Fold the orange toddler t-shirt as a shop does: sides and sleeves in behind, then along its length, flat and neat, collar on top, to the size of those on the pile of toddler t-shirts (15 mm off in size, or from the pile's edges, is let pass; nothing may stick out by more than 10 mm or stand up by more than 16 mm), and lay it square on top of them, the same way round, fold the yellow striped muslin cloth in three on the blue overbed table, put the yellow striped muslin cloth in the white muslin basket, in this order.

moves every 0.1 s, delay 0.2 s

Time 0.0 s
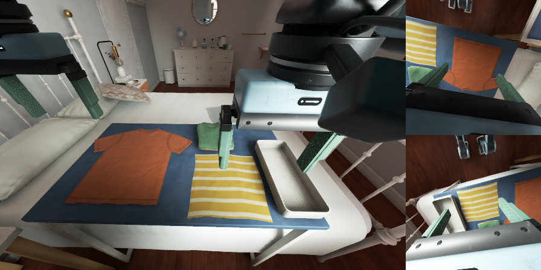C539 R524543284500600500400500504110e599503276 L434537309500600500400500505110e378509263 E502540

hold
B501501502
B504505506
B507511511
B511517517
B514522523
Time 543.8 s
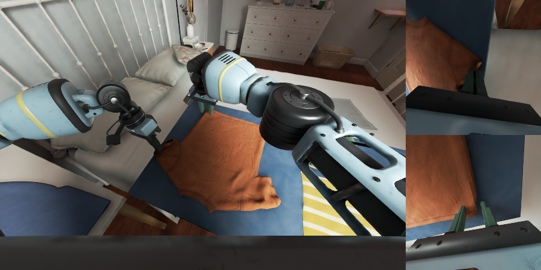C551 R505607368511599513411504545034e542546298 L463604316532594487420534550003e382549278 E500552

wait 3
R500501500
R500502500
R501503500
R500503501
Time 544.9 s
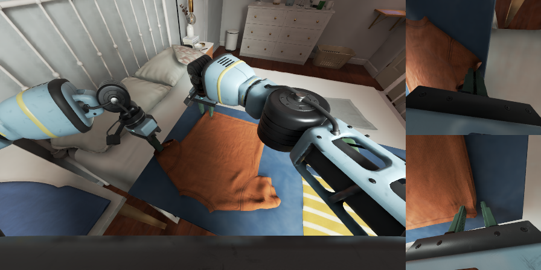C551 R505608368511598513411504545034e542547298 L463604316532594487420534550003e382549278 E500552

hold
R500503500500499500497
R501503500
R502503499500500501497
hold
R502503500500500500497
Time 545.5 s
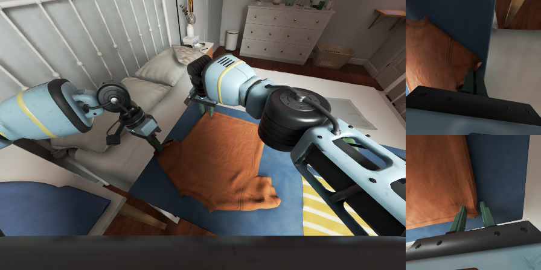C551 R506608368512598513411505545029e543547298 L463604316532594487420534550003e382549278 E500552

R502503499
R502503499500500500497
hold
R502503500500500500497
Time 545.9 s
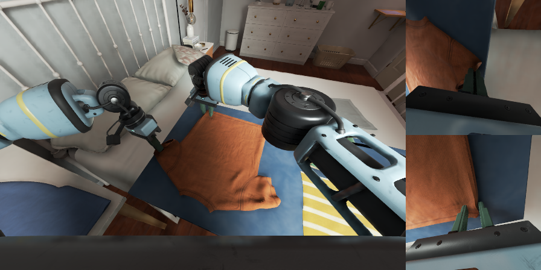C551 R506608368511598513411504545023e545547298 L463604316532594487420534550003e382549278 E500552

hold
R502503499500500500497
R502503499
R502503499500500500497
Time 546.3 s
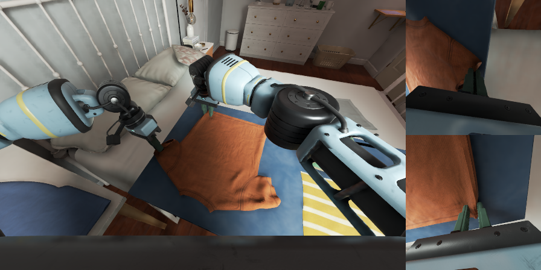C551 R507608368512598513411504545016e546547299 L463604316532594487420534550003e382549278 E500552

R503503499
R502503500500500500497
R502502500
R502503500500500500497
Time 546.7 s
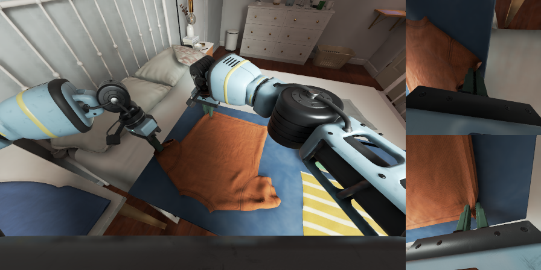C551 R508608367512598513411504545010e548547299 L463604316532594487420534550003e382549278 E500552

hold
R500503500500500500497
hold
hold
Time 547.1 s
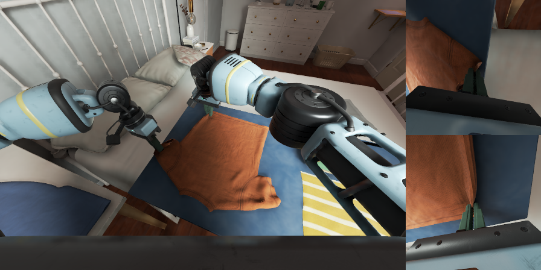C551 R508608367511598513411504545003e549547299 L463604316532594487420534550003e382549278 E500552

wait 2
R500503500500500500505 L500500501500500500505
Le501507500
Le500510499
Le501512499
R501501500500500501500 L501498499500500501500
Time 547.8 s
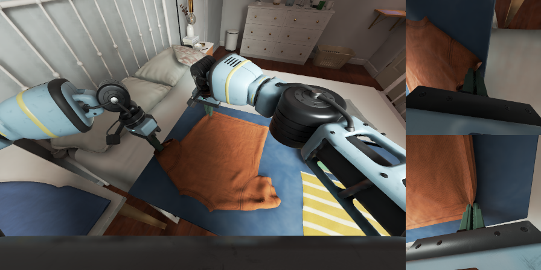C551 R508608367511598513411504545003e549547299 L463604316532594487420534550003e382551278 E500552

R501500500500500502500 L501494499501500502500
R501499500501500503500 L502491500502499503500
R501497499501500503500 L503491499501499504500
R501496499501499503500 L504490498501499505500
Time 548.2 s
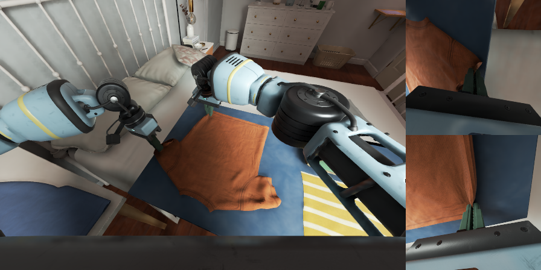C551 R508608367510599513411503545003e552546300 L464602315531595488420532550003e383552278 E500552

R502495499501500503500 L505488498502499505500
R502495499502500504500 L506487497502499505500
R503495499502500504500 L507487496503499505500
R504495499502500505500 L509486495503499506500
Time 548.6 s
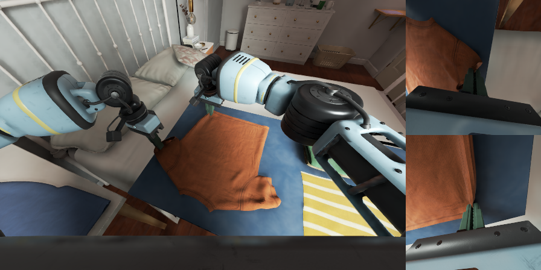C551 R509606366505599515411498545003e558545300 L465597315524597491417525550003e386548281 E500552

R504494499502500505500 L511486494502499507500
R505494498502500505500 L513486494502498507500
R505494497502500505500 L515487493503498507500
R506494497502500505500 L516488492504499507500
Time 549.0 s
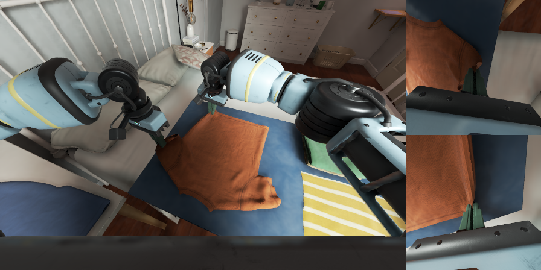C551 R510604366498598518411490545003e567545301 L470591312515599495414515549003e391544286 E500552

R507495497502500506500 L518489490503499508500
R507495497502500506500 L520490489503498508500
R508496497502500506500 L522492489503498508500
R508497496502500506500 L523494489503499508500
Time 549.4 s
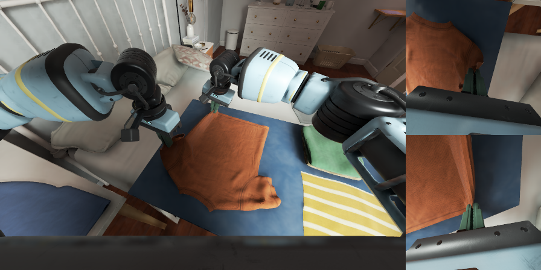C551 R513601364490597521412481544003e576545300 L477586309504600500412503547003e402538291 E500552

R508497496502500506500 L523496489504499508500
R508498496502500506500 L523499488504498508500
R509499496502500506500 L524501488503498508500e536484508
R509499496502500506500 L523504489503498508500e539478506
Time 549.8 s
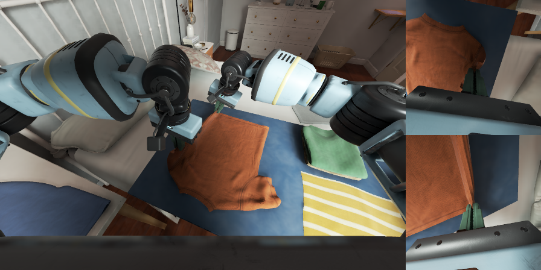C551 R517600363481595524415472544003e586546298 L487584304492599506411490545003e416534297 E500552

R508500496503500506500 L522505489504498508500e538484504
R507502496503500505500 L521507489504499507500
R507502497502500505500 L520509490503499507500e537485499
R507503497502500506500 L518512491503498507500e537484497
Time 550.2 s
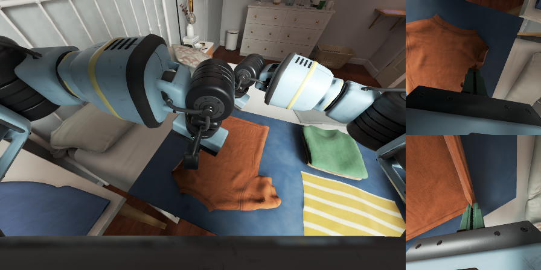C551 R520600361473592528417463542003e594548295 L497586299479597511412477541003e433528299 E500552

R506503497502500506500 L517512492503498507500
R505503498502500505500 L515513493503499507500
R504504498502500504500 L512513494503499507500
R504504498502500504500 L510513495503499506500
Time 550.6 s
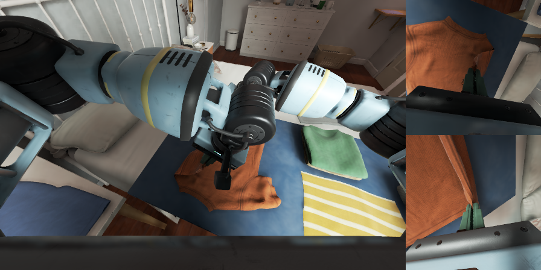C551 R523601359465589531421455541003e601551292 L504591295468594514414465538003e448524298 E500552

R504504499502500505500 L509514495502499505500
R503504499502500504500 L507513496502499505500
R502505499501500504500e504503498 L506512497502499505500e518512497
R501504499501500504500e505505496 L504511498502499505500e514516499
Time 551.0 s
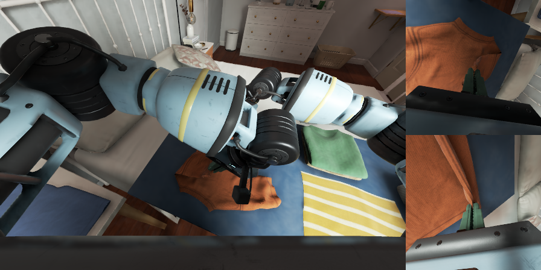C551 R525602359460585533424449540003e605553289 L509597293460590517417456535003e458527296 E500552

R501503499501500503500e505505496 L503511498502499504500e511517499
R501503500501500502500 L503509499502499504500e508516499
R501503500501500502500 L502508499502499503500e507515499
L501505499501500502500
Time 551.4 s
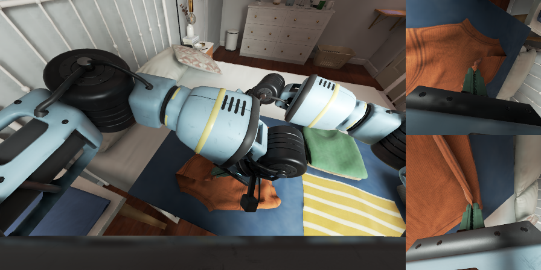C551 R525604358456583534427445539003e607555288 L511602292453586519420450532003e463535296 E500552

hold
hold
hold
L501500501500499499500
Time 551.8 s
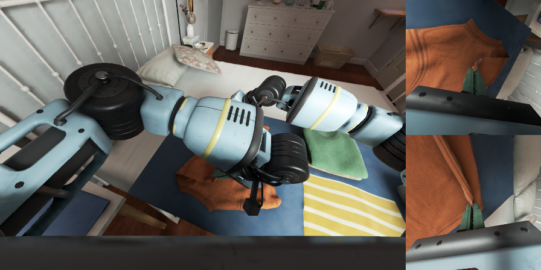C551 R525604358454582535427443539003e607556287 L511603292451585520421447532003e465536296 E500552

L503499501500498498500
L504499502500497497500
L504499502501496497500
L505499503501496497500
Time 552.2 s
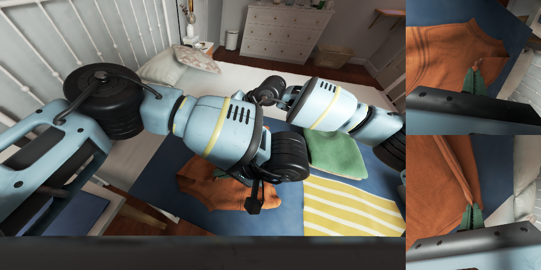C551 R525604358454582535427443539003e607556287 L512603292453586519419449529003e464536296 E500552

L506500503501496497500
L505501503501496497500
L505502502502496498500
L504502502502497499500
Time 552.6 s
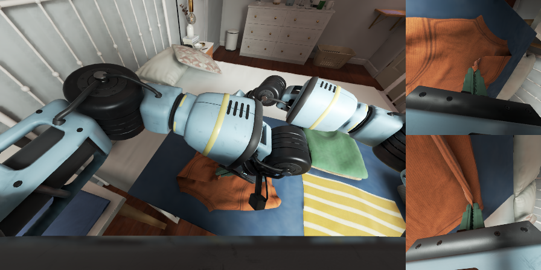C551 R525604358455582535427443539003e607556287 L514603293456588517415453524003e464537296 E500552

L503502501501498499500
L502501501
hold
hold
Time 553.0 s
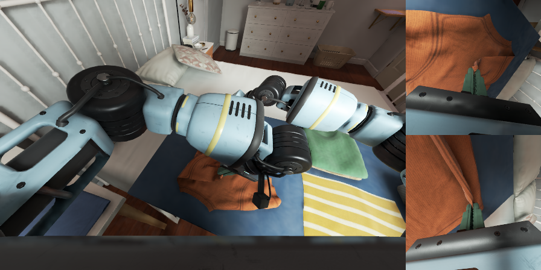C551 R525604358454582535427443539003e607556287 L516603294456588517414453520003e465537295 E500552

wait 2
R501496499500500499527 L501497499499500498527
R503493499500500498500 L503494499499499496500e495491501
R505493498499500497500 L505494498499499495500e497487500
R506495496498500496500 L507496498498500494500e497489500
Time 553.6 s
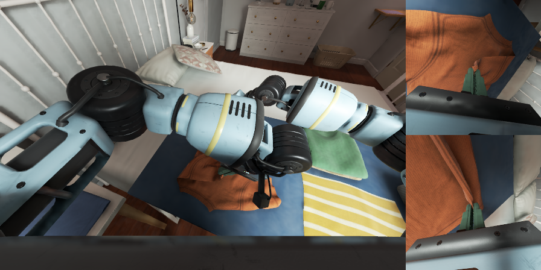C551 R526603358455582535427444539017e608555287 L516603294458589516413455520014e464536296 E500552

R509496495498500495500 L509498496497500493500
R511497494498500494500 L511498495496500492500
R513498493497500493500 L513498495496500491500
R514496493496500492500 L513496495497500491500
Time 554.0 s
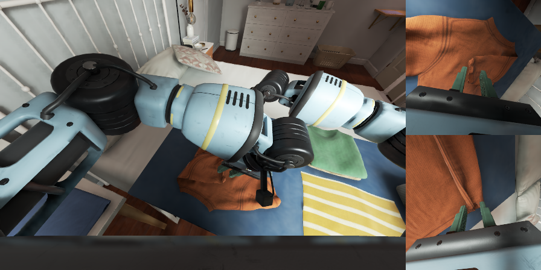C551 R529602356461586533423450540030e609552287 L520601292467593513409465521030e463534296 E500552

R514492493496500490500 L511492496497500491500
R512489493496500490500 L508488497496500491500
R510485494495500490500 L504484498496500492500
R510482494495500489500 L501481499497500492500
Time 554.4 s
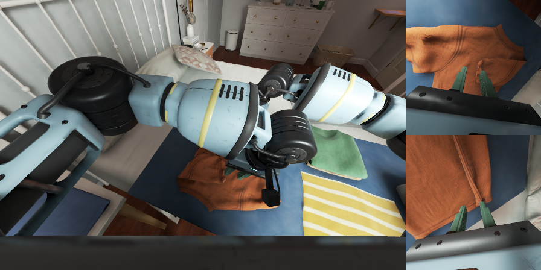C551 R535599353473592528418462542030e608547288 L525598291480598508405478522030e459534297 E500552

R509480495496499489500 L498480501497500492500
R508482496496500490500 L495483502497500493500
R505489498497500494500 L496490502
hold
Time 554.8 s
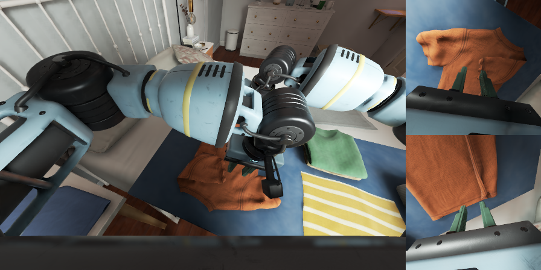C551 R539591351487597522413478544030e605540290 L525590291492600503403491523030e452532299 E500552

hold
R500500500 L500500500
hold
B498496500
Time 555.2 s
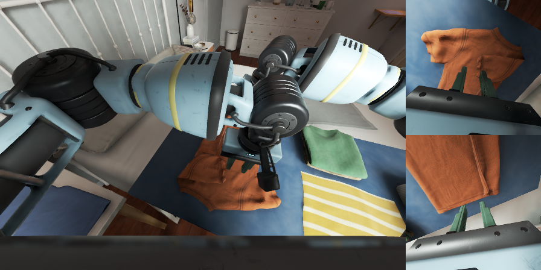C551 R540589351491597521412482544030e604539290 L524589291494600502403493523030e451532299 E500552

B495488501
R501500499500500500500 B491479502
B488473503
B486470503
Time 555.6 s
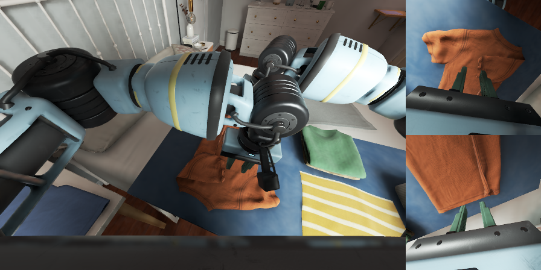C551 R540589351491597520412483544030e607539290 L524589291494600502403493523030e453532298 E500552

B487471502
B488473502
R500500501 B490478502
B493485502
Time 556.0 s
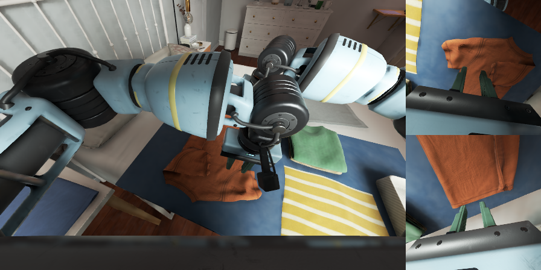C551 R540589351491597521412482544030e606539290 L524589291493600502403493523030e452532298 E500552

hold
hold
hold
hold
